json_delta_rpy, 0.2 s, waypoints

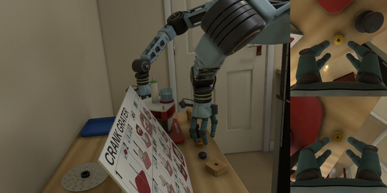R 507 -249 46, 0 0 -100, 43 -90 0, 42, tips 19 -30 131, 19 29 131, -19 28 131, -19 -28 131. L 304 85 40, -1 0 -100, -63 -78 0, 42, tips 18 29 131, 19 -29 131, -19 -29 131, -19 29 131. Base. Camera 485 810 414, 2 -96 -27, -99 1 -10

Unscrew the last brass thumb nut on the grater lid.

{"right": {"position": {"x": 15.1, "y": 10.8, "z": 22.1}, "rotation": {"roll": -0.5, "pitch": 0.0, "yaw": -22.5}, "index": {"index_x": 0.0, "index_y": 0.2, "index_z": 0.0}, "middle": {"middle_x": 0.0, "middle_y": -0.4, "middle_z": 0.1}, "ring": {"ring_x": 0.0, "ring_y": 0.3, "ring_z": 0.0}}, "left": {"position": {"x": 0.4, "y": -0.1, "z": 14.5}, "rotation": {"roll": 0.1, "pitch": 0.1, "yaw": 0.0}, "thumb": {"thumb_x": 0.0, "thumb_y": -0.1, "thumb_z": 0.0}, "index": {"index_x": 0.0, "index_y": 0.1, "index_z": 0.0}, "middle": {"middle_x": 0.0, "middle_y": -0.1, "middle_z": -0.1}, "ring": {"ring_x": 0.0, "ring_y": -0.4, "ring_z": 0.1}}, "base": {"forward": 0.0, "left": 0.1, "turn_left": 0.0}}
